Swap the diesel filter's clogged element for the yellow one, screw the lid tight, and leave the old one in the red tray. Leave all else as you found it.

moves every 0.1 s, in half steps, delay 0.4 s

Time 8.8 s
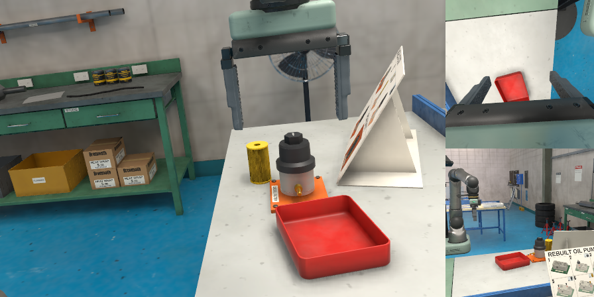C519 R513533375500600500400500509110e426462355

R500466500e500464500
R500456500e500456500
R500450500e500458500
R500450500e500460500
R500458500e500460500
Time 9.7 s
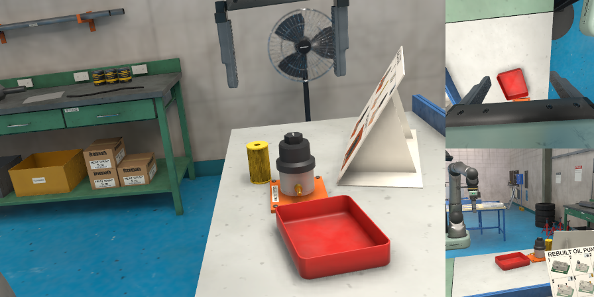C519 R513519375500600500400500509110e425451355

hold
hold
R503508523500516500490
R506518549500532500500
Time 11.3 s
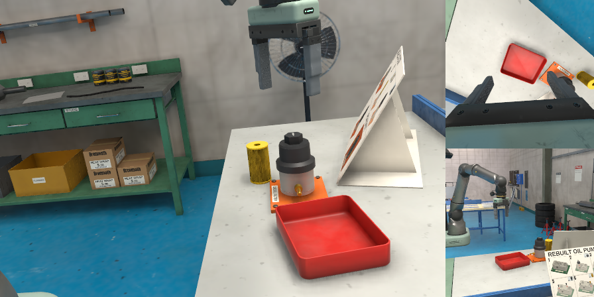C519 R519534422500600499449501586100e444453373

R514540601500558500500
R515540599500558500500
R514540601501558498500
R514540601501558498500
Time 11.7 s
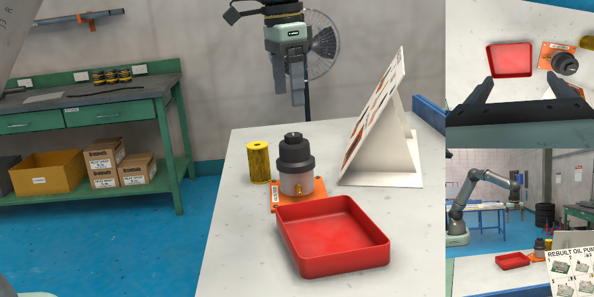C519 R522543445500600500491500600100e452462388

R513544598501558498500
R514548592503556499500
R510550566503548499500
R505546537500538500500
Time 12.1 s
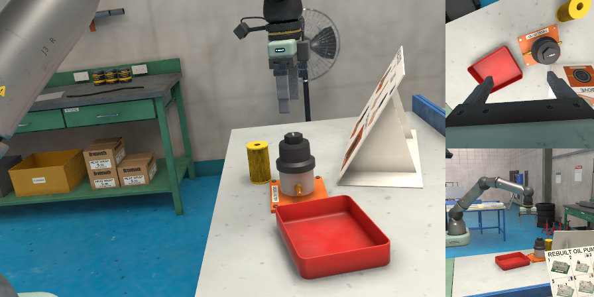C519 R525552467500600499536501593100e459478405

R502526516500520500500
R503508503501506498500
hold
hold
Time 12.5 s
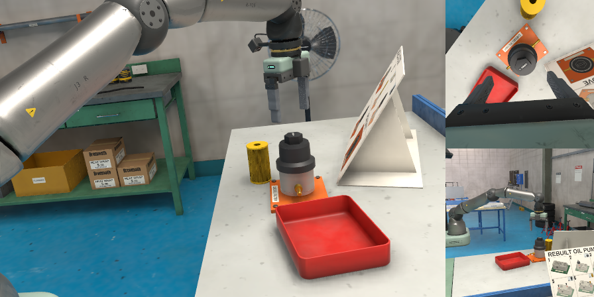C519 R527563484500600500569500572100e464499418

R500510500500522500488
R500522500500548500500
R501536503502570501500
R502546501500584500500
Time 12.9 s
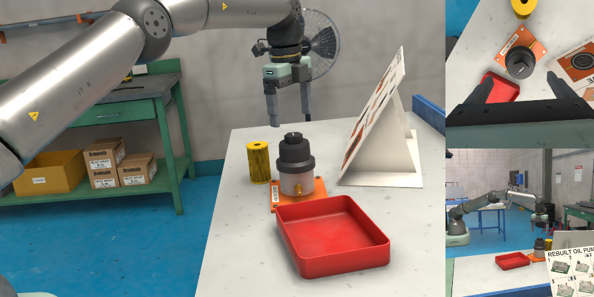C519 R528564485500600500574500568100e465503420

R501552498500590500500
R502554501500590500500
R502548501500590500500
R502538501500588500500
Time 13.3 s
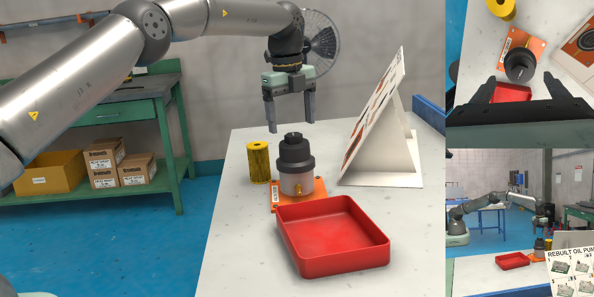C519 R528571486500600500595500532088e464504421

R500526500501574498500
R500520500500556500500
R500510500500532500500
hold
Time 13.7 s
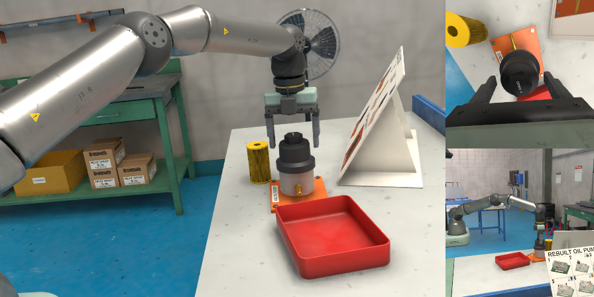C519 R528582486500600500593500464088e463508424

hold
R500500500500500500500
R500500500
R500500500500500500460
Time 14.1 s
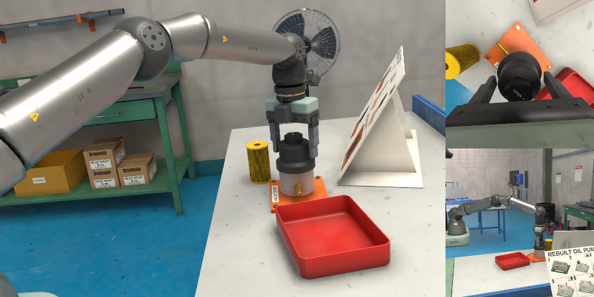C519 R528585485500600500575500433088e463510425

R500500500500500500460
R500500500500500500460
R500500500500500500490
R500500500500494500490
R500500500500472500490
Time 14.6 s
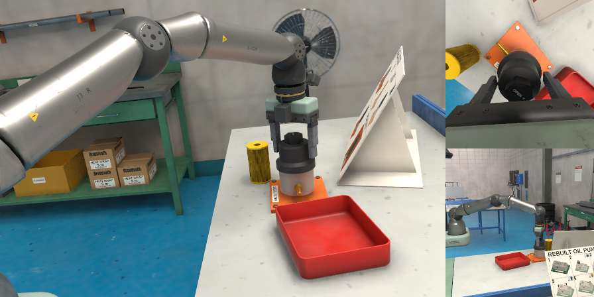C519 R528585486500600500575500433071e462510425

R500498500500444500500
R500498500500416500500
R500498500500398500500
R500498500500392500500
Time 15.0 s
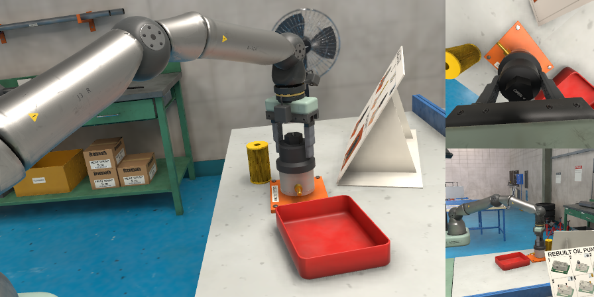C519 R528585486500600500575500434070e462510425

R500498500500392500500
R500498500500392500500
R500496500500392500500
R500496500500394500500
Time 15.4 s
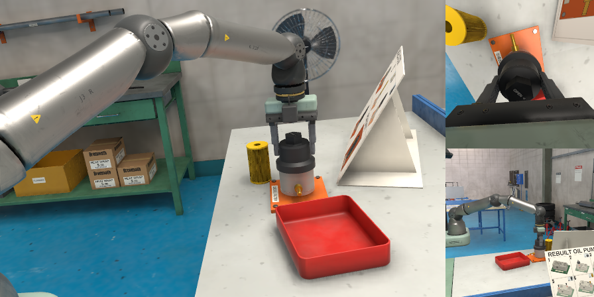C519 R528585486500600500599500487070e464509424

R500496500502394501500
R500496500502392501500
R500496500500392500500
R500496500500392500500
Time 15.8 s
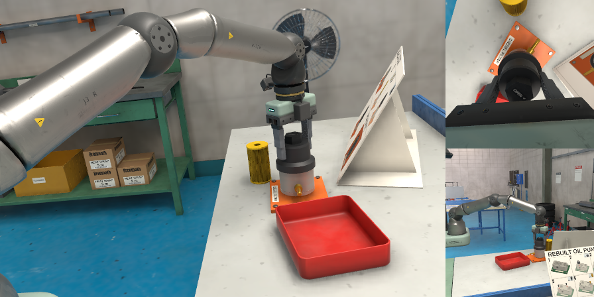C519 R528585486500600500576500565070e466509422

R500494500502392501500
R500494500500392500500
R500494500500392500500
R500494500499392502500
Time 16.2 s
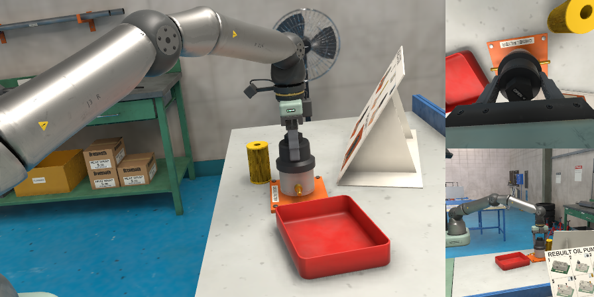C519 R528585486500600500503500600070e468508420

R500494500499392502500
R500494500500394500500
R500494500502394501500e515500485
R500494500502392501500
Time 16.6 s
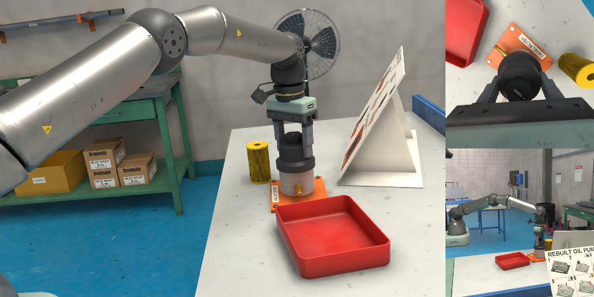C519 R528585486500600500428500569070e470508418

R500494500502392501500
R500494500499392502500
R500494500499392502500
R500494500499392502500
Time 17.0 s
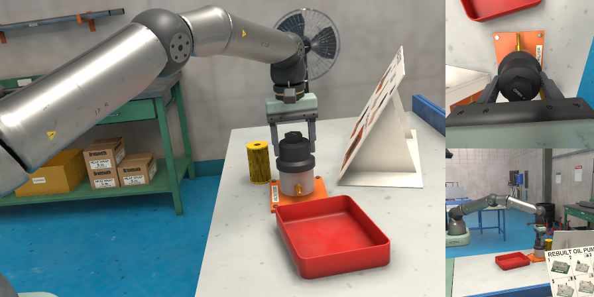C519 R528585486500600500400500494070e473508416

R500494500499392502500
R500494500499392502500
R500494500499392502500
R500494500499392502500
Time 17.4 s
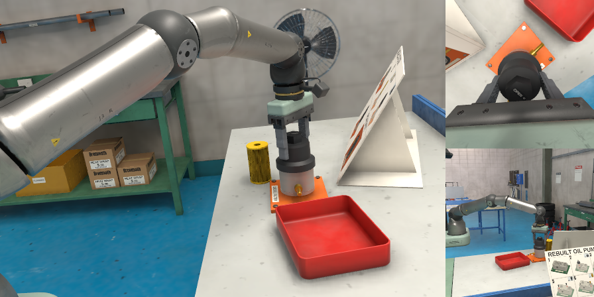C519 R528585486501600500438500422070e475509414

R500494500500396500500
R500494500500412500500
R499494502500432500500
R499494502500462500500
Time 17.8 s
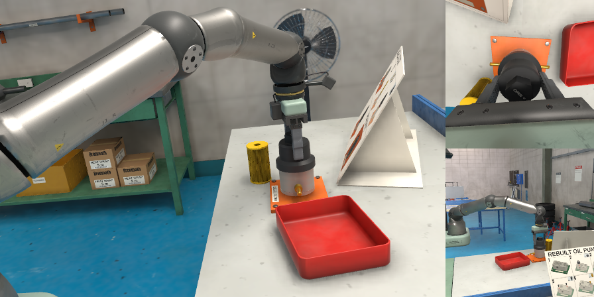C519 R528584486500600500516500401070e477510412

R499494502500488500500
hold
hold
R500500500500500500500
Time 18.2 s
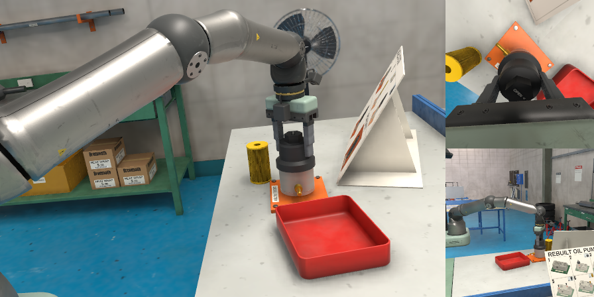C519 R528584486500600500575500433070e478511411

hold
hold
hold
R500500500500500500500
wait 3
R500500500500500500512
hold
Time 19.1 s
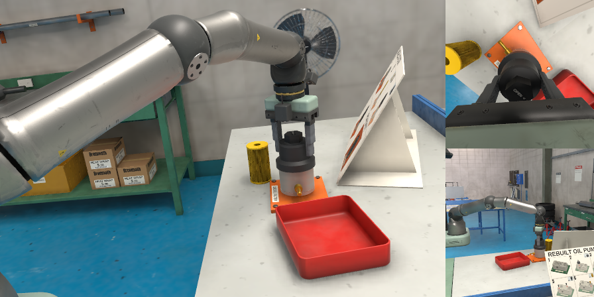C519 R528584486500600500579500438070e479511411

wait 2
R500500500500508500500
R500498500500532500500
R498496499500560500500
R498498499498584499500
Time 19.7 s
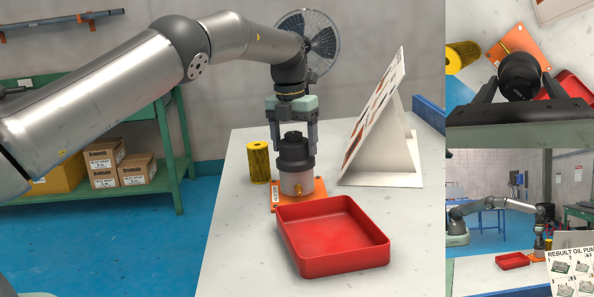C519 R528584486500600500579500438082e479511411

R500500500500600500500
R499500502500606500500
R500498500500608500500
R499500502500608500500
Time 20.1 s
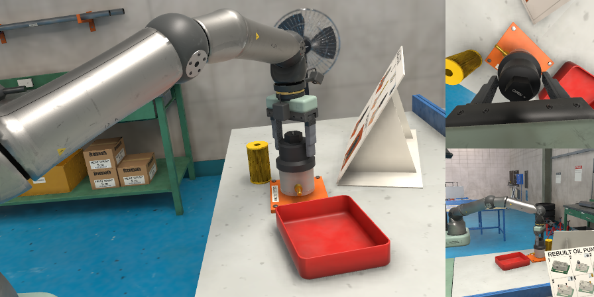C519 R528584485500600500561500421082e478510411

R500500500500608500500
R501500498500608500500
R500500500500608500500
R500500500499608502500
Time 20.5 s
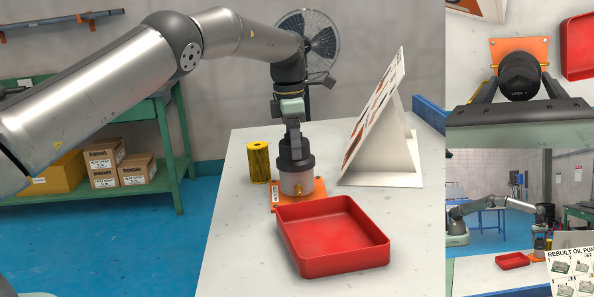C519 R528584486500600500486500401082e476509413

R500500500499608502500
R500500500500606500500
R500500500500606500500
R500500500500608500500
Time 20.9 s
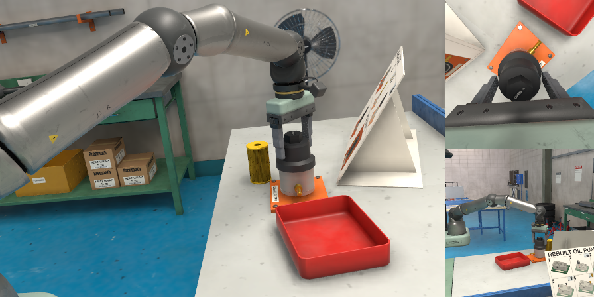C519 R528584486500600500417500444082e473508415

R500500500498608499500
R500500500500608500500
R500500500500608500500
R501500498500606500500
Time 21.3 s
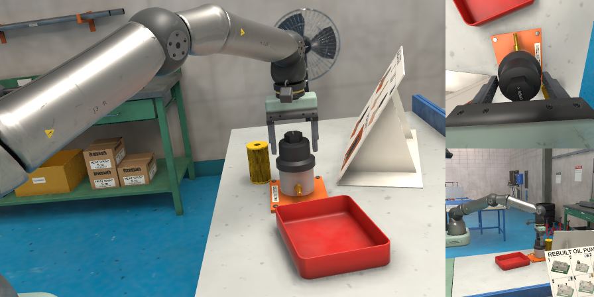C519 R528584486500600500403500524082e471508417

R499500502500606500500
R500500500500608500500
R500502500500608500500
R500500500500608500500
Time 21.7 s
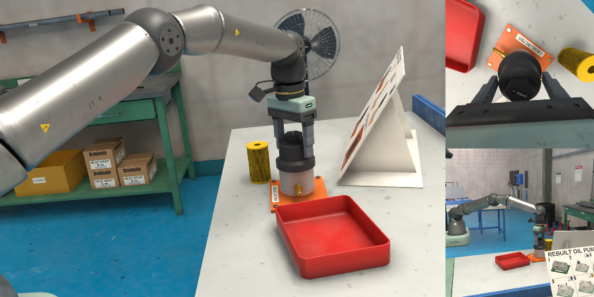C519 R528584485500600500453500588082e469508419

R500500500500608500500
R500500500500608500500e496502505
R500500500500608500500
R501500498500608500500
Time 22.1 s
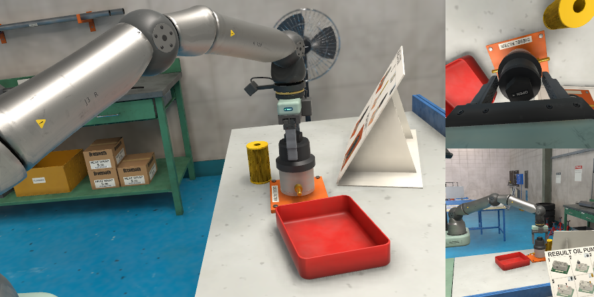C519 R528584486500600500533500594082e466508421

R500502500500606500500
R500502500500606500500
R500500500500604500500
R500500500500588500500
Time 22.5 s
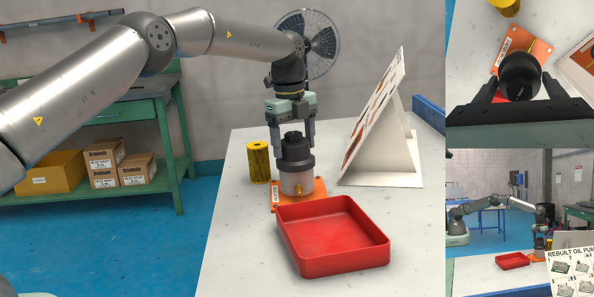C519 R528584486500600500592500539082e465509423

R499500502500566500500
R500500500500534500500
hold
hold
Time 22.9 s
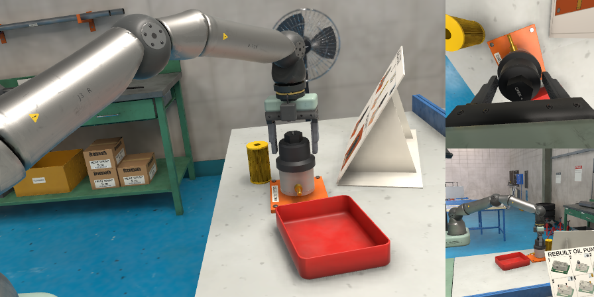C519 R528584485500600500591500459082e463509425

R502500501500500500460
R500500500500500500460
R500500500500500500460
hold
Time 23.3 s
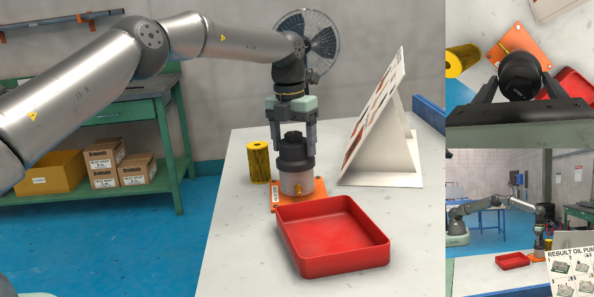C519 R528584486500600500575500433082e462510426

hold
hold
R501500498500500500460
R500500500500500500490
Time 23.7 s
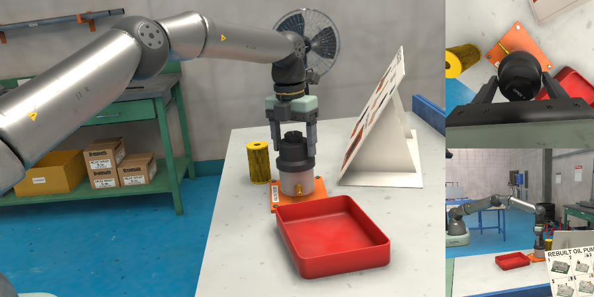C519 R528584486500600500575500433082e462510426

R500500500500500500490
R500500500500482500490
R500498500500456500500
R500498500500428500500
R500498500500406500500
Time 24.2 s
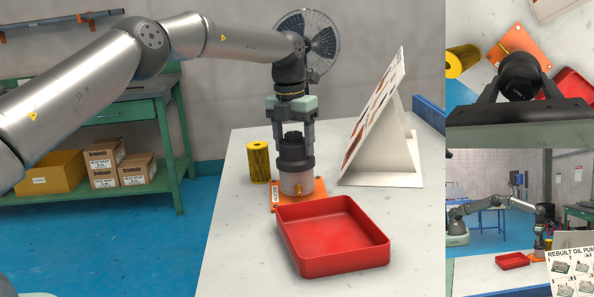C519 R528584486500600500575500433070e462510426

R500498500500396500500
R500498500500392500500
R500498500500392500500
R500496500500394500500
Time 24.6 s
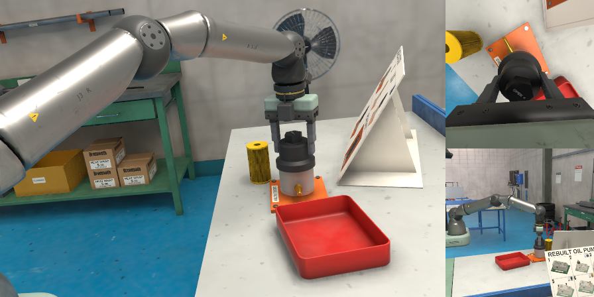C519 R528584486500600500592500461070e463510425

R500496500500392500500
R500496500500392500500
R500496500500392500500
R500496500500392500500
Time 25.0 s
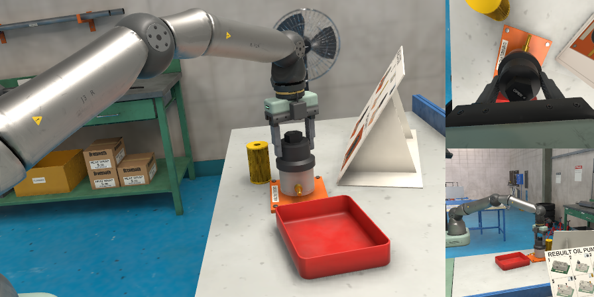C519 R528584486500600500591500540070e465509423

R500496500502392501500
R500496500500392500500
R500494500500392500500
R500494500500394500500
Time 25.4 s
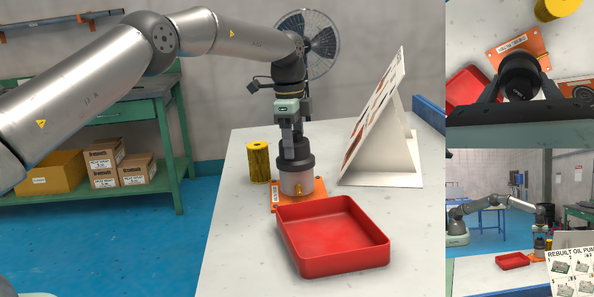C519 R528584486500600500532500595070e467508421

R500494500499392502500
R500494500499392502500
R500494500502394501500
R500494500502392501500
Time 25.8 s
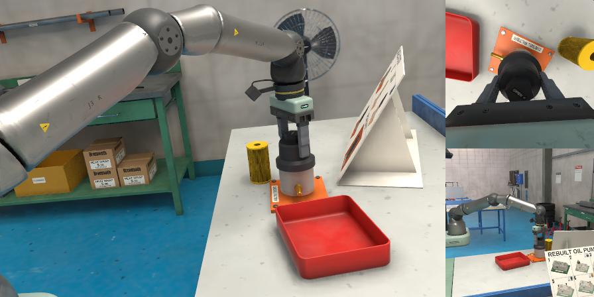C519 R528584486500600500451500587070e469508419

R500494500502392501500
R500494500502392501500
R500494500499392502500
R500494500499392502500
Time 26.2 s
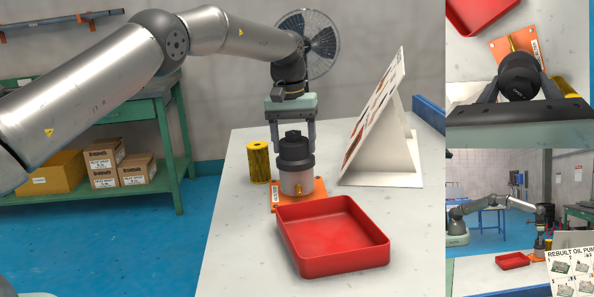C519 R528584486500600500403500523070e471508417

R500494500499392502500
R500494500499394502500
R500494500499394502500
R500494500499392502500
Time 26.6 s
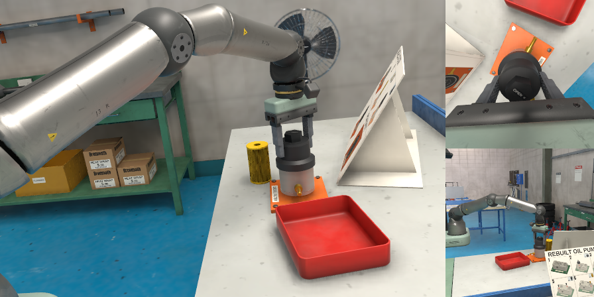C519 R528584486501600500418500443070e473508415

R500494500499392502500e514510489
R500494500500394500500
R500494500500404500500
R500494500500422500500
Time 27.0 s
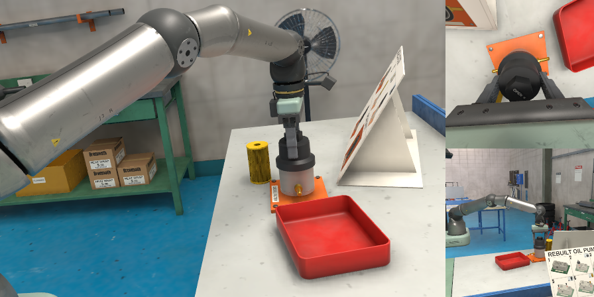C519 R528584486500600500487500401070e475509413

R500494500500450500500
R500494500500480500500
hold
hold
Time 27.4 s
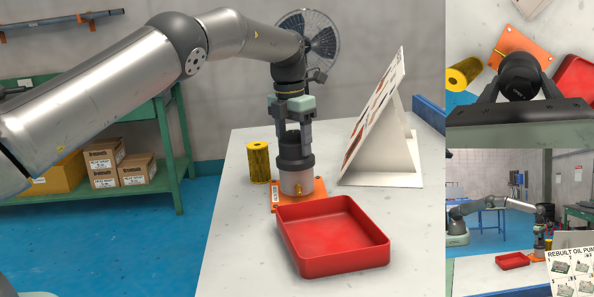C519 R528583486500600500562500421070e478510411

R500500500500500500500
hold
hold
hold
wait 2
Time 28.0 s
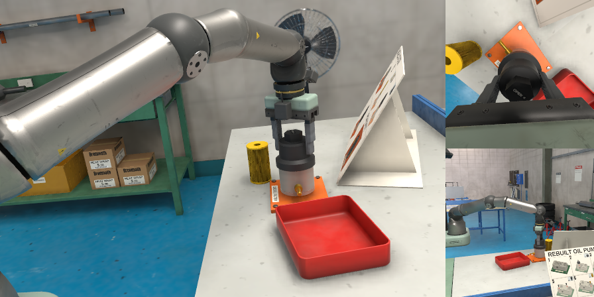C519 R528583486500600500578500438070e478511411

hold
hold
R500500500500500500512
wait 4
R500498500500520500500
R500496500500548500500
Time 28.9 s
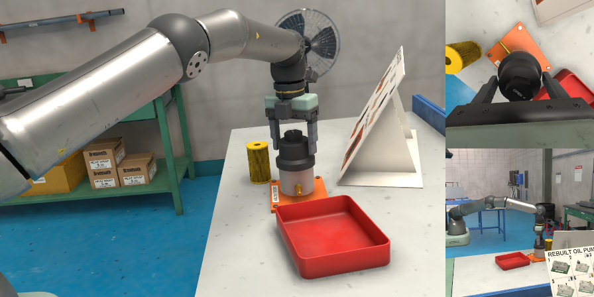C519 R528583486500600500578500438082e478511411

R498496499500574500500
R498498499500596500500
R500500500498606499500
R500500500498608499500
R499500502500608500500
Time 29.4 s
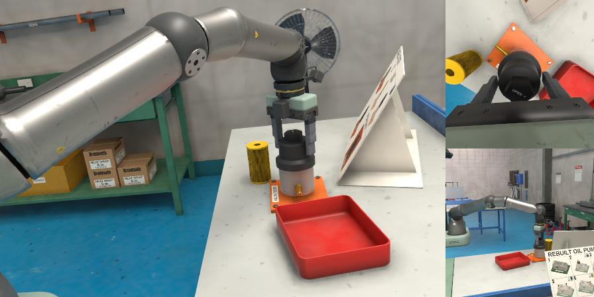C519 R528583486500600500560500420082e478510411

R500500500500608500500
R500502500500606500500
R500500500500606500500
R501500498500608500500
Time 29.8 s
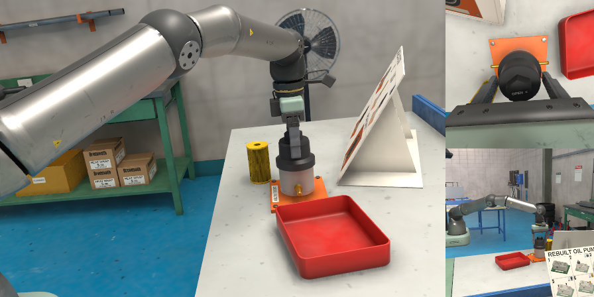C519 R528583486500600500483500401082e475509413

R500500500500608500500
R499500502500608500500
R500500500500608500500
R500500500500608500500
